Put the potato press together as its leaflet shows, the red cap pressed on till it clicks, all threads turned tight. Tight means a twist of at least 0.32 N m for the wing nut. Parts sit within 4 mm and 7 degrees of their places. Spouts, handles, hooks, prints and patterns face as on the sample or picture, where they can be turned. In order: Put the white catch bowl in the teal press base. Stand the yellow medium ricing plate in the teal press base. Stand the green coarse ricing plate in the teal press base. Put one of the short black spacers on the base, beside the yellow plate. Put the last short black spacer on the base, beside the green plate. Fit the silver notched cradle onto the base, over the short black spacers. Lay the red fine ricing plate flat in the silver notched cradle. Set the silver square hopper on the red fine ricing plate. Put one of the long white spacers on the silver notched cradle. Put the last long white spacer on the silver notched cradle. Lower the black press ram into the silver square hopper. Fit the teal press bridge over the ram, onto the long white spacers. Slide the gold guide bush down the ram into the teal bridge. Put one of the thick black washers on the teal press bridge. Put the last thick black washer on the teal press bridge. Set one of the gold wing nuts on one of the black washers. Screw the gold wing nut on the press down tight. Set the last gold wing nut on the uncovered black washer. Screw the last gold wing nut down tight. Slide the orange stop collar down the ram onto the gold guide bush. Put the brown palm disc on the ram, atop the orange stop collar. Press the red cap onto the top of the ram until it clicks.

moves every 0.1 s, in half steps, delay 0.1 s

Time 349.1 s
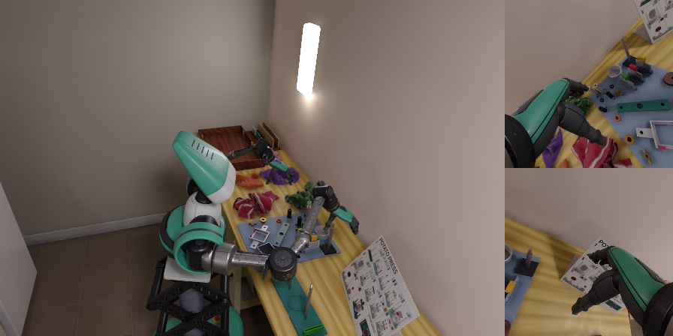C532 R607740526500600500600500504096t515488623i521606624m504606625r487607622l472604602e541721456 L549739610500600500400500494096t515512623i521394624m504394625r487393622l472396602e469738654

hold
R498494500 L498494500
R498482500e494474497 L498484500e500488500
R498468500e488452497 L498470500e496472498
R498454500500500498500e484436498 L498456500500500498500e492456499
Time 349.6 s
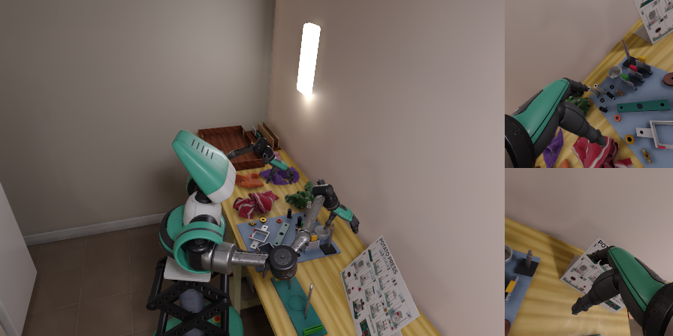C532 R607737526500600500600500504096t515488623i521606624m504606625r487607622l472604602e541719456 L549737610500600500400500494096t515512623i521394624m504394625r487393622l472396602e469737654

R496450500e486436500 L496448498e490442501
R496446500e487438505 L498446498e490434503
R500448500e487440505 L502448500e490434503
R502462502e490450503 L502462500e490450501
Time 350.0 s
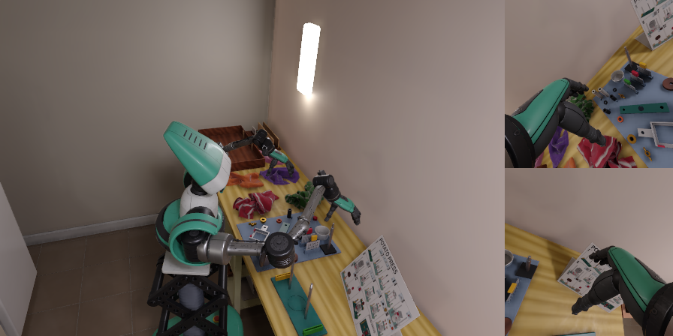C532 R607724526501600500600499504096t515488623i521606624m504606625r487607622l472604602e537702457 L548724610501600501400501494096t515512623i521394624m504394625r487393622l472396602e467721654

R502470500e492460503 L500470500e492460499
R500466500e492458503 L500464500e492454499
R498460500e490452503 L500458500e492448499
R500456500e490448503 L500456498e492444499
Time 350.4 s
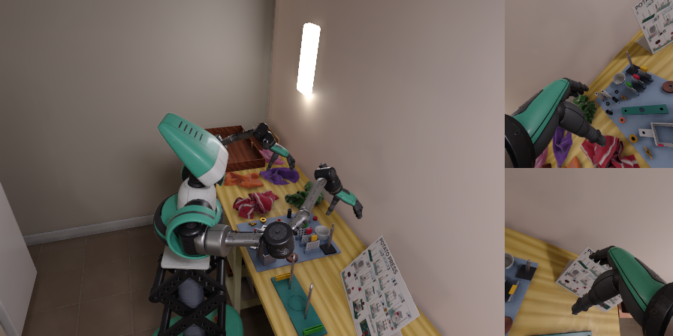C532 R607717526501600500600499504096t515488623i521606624m504606625r487607622l472604602e535692458 L548717611501600500400501494096t515512623i521394624m504394625r487393622l472396602e465711654

R500456500e491448505 L500456498e494446499
R500460500e492448503 L500458498e496450500
R502466500e494454503 L502464500e500460498
R502466500e494458503 L502464500e502466498
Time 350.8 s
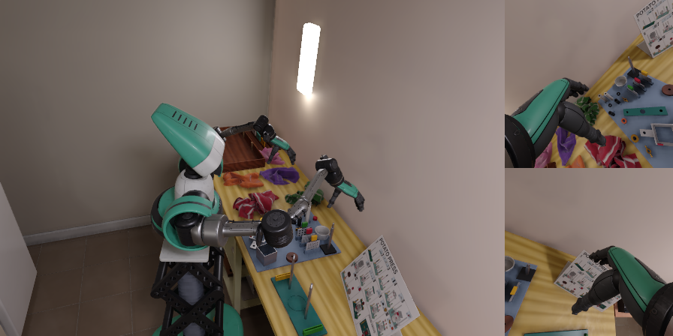C532 R607708526501600500600499504096t515488623i521606624m504606625r487607622l472604602e533681459 L548708610501600500400501494096t515512623i521394624m504394625r487393622l472396602e464700654

R500466500e496460504 L502466500e504468496
R500470500e496460502 L500470498e500468498
R500476500500500500500e496462502 L500476498500500500500e496466498
Re498476500 L500488500e496480500
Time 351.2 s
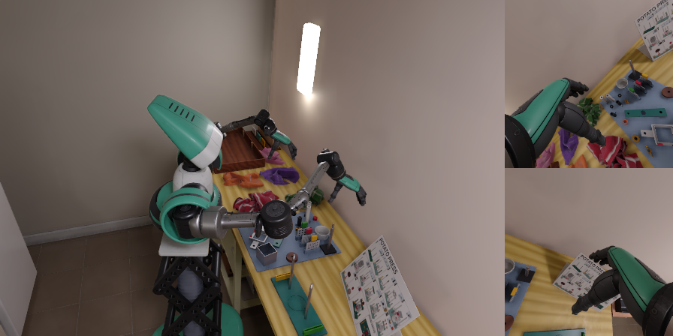C532 R607702526501600500600499504096t515488623i521606624m504606625r487607622l472604602e532675459 L549702610501600500400501494096t515512623i521394624m504394625r487393622l472396602e464695654

Le498496500
R502504500500500502500
R502498500
R500496500 L500498500
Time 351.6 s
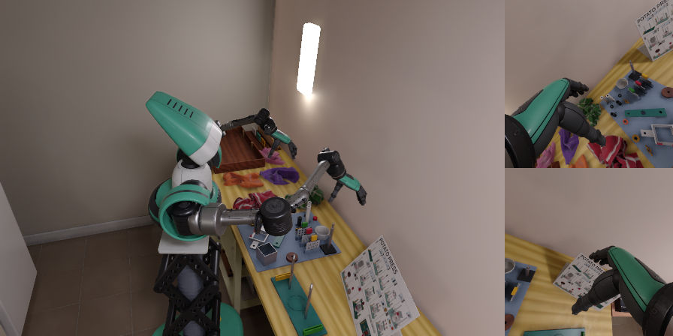C532 R608702526500600500600500504096t515488623i521606624m504606625r487607622l472604602e532672459 L549701610501600500400501494096t515512623i521394624m504394625r487393622l472396602e463693654

hold
B499502505
B495508517
B491516532
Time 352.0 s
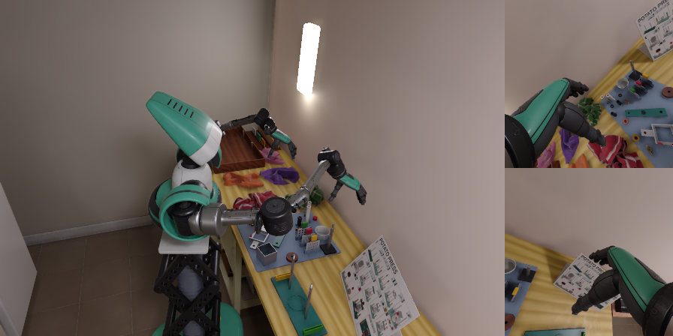C532 R607702530500600501600500506096t515488623i521606624m504606625r487607622l472604602e532672462 L547701612500600501400500492096t515512623i521394624m504394625r487393622l472396602e460693655

B486523546
L490500513498500500500 B483528558
B480531566
B479533571
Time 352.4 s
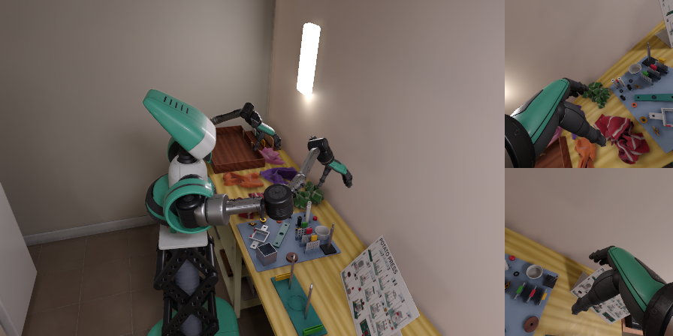C532 R598702561500600500598500520096t515488623i521606624m504606625r487607622l472604602e534672478 L527701634500600500402500478096t515512623i521394624m504394625r487393622l472396602e440693662

L498496496 B478534573
B478533571
B480531566
B483527557
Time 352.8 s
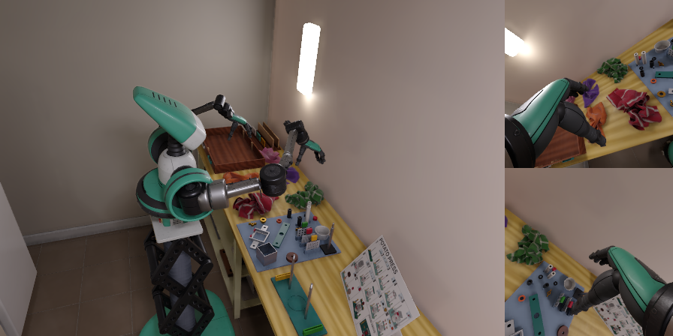C532 R577702604500600500592500540096t515488623i521606624m504606625r487607622l472604602e531672510 L492701661500600500409500458096t515512623i521394624m504394625r487393622l472396602e401693670

B487522546
B491515532
B496508517
B499504509
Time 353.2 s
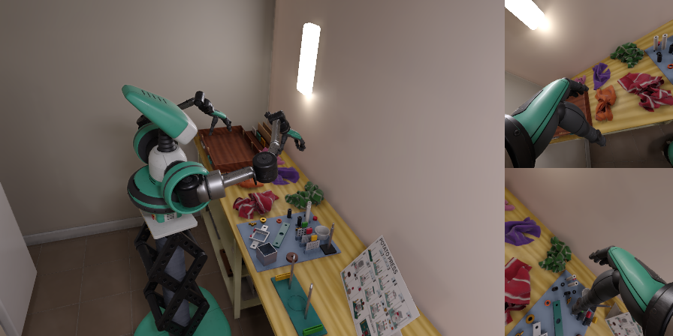C532 R559701627500600500586500551096t515488623i521606624m504606625r487607622l472604602e526672532 L467701673501600500415501447096t515512623i521394624m504394625r487393622l472396602e373693670

B502507515
B504515529
B505523544
B506529556
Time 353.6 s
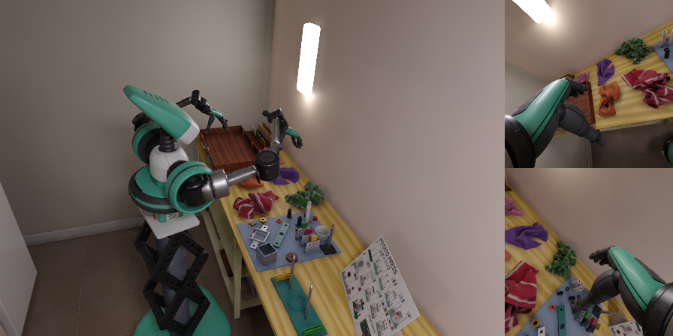C532 R554701641499600501582500558096t515488623i521606624m504606625r487607622l472604602e525672545 L458701679500600501420500441096t515512623i521394624m504394625r487393622l472396602e362693671

B506533565
B507536571
B507537573
B507536572
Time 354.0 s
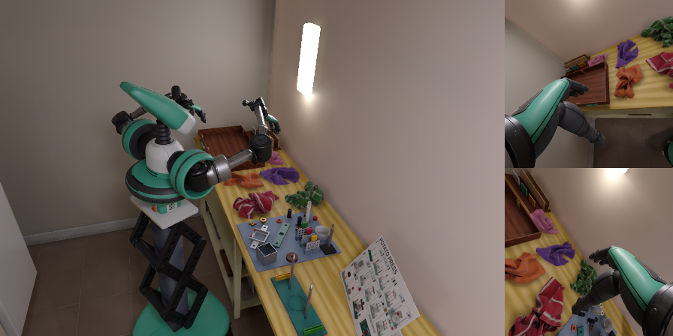C532 R529702677500600500570500572096t515488623i521606624m504606625r487607622l472604602e521672570 L429701698500600500431500427096t515512623i521394624m504394625r487393622l472396602e341693670

B506533567
B506529560
B505524549
B504518536
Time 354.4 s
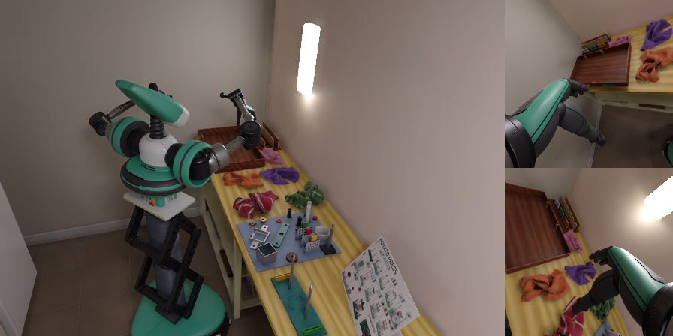C532 R495701709500600500554500584096t515488623i521606624m504606625r487607622l472604602e507672608 L392701709500600500448500415096t515512623i521394624m504394625r487393622l472396602e309693663

B502511521
hold
hold
hold
